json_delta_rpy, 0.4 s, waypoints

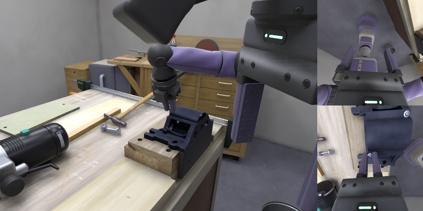R 271 -490 1057, -27 -31 -91, -75 66 0, 10. L 328 -14 1221, 0 0 -100, 0 -100 0, 68. Camera 442 103 1313, -21 -90 -38, -98 21 3

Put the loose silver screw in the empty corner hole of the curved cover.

{"right": {"position": {"x": -0.6, "y": -0.6, "z": -3.9}, "grip": 0.11}, "left": {"position": {"x": -0.1, "y": 0.0, "z": 0.0}, "rotation": {"roll": -0.1, "pitch": -0.1, "yaw": 0.0}}}
